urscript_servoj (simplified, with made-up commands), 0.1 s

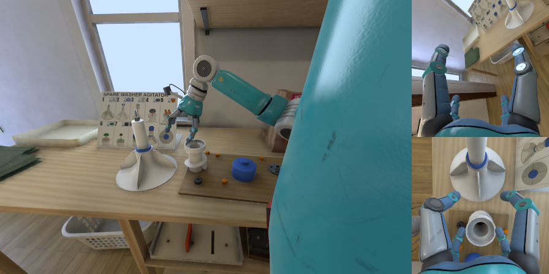R joints 12 44 5 110 -125 93 -59, 451 -406 180, 39 21 -90, -18 -94 -30, 91, tips 0 -53 123, 53 0 123, 0 52 123, -53 0 123. L joints 0 100 22 143 -94 38 -69, 382 254 458, 70 -53 -48, -66 -74 -15, 126, tips 0 73 123, 73 0 123, 0 -73 123, -73 0 123. Torso joints 544. Base. Head -57 26. Camera 126 -77 369, 50 -75 -43, -83 -55 0
right: servoj([0.2078, 0.7671, 0.0954, 1.9182, -2.1781, 1.6263, -1.0372])
right: rq_move(70)
right: set_thumb([0.000, -0.053, 0.123])
right: set_index([0.053, 0.000, 0.123])
right: set_middle([0.000, 0.052, 0.123])
right: set_ring([-0.053, 0.000, 0.123])
left: servoj([0.0005, 1.7487, 0.3784, 2.4900, -1.6375, 0.6580, -1.2024])
left: rq_move(0)
left: set_thumb([0.000, 0.073, 0.123])
left: set_index([0.073, 0.000, 0.123])
left: set_middle([0.000, -0.073, 0.123])
left: set_ring([-0.073, 0.000, 0.123])
set_torso([0.544])
set_base([0.000, 0.000, 0.0000])
set_head([-0.9871, 0.4492])

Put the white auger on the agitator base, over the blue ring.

right: servoj([0.2464, 0.8152, 0.0334, 1.8814, -2.1780, 1.7335, -1.0374])
right: set_middle([0.000, 0.053, 0.123])
left: servoj([0.0004, 1.7493, 0.3775, 2.4909, -1.6391, 0.6573, -1.2008])
set_base([0.000, 0.000, -0.0005])
